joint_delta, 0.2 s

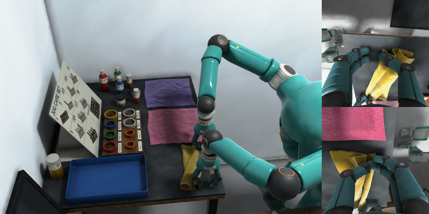R joints 148 56 -115 108 -67 63 74, 487 -90 17, 0 1 -100, -100 6 1, 0, tips 0 -8 142, 12 3 143, -12 -2 144. L joints 128 60 -89 102 -82 79 65, 533 106 21, 6 -1 -100, 100 -7 6, 21, tips 0 16 144, 12 -22 147, -12 -22 147. Torso joints 305. Base. Camera 828 978 1110, -12 -78 -61, -99 17 -3

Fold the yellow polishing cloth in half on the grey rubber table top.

Rt500525484i500485492m500480488 L501494503485515511487507t500506502i500500500m500498500 B500500500
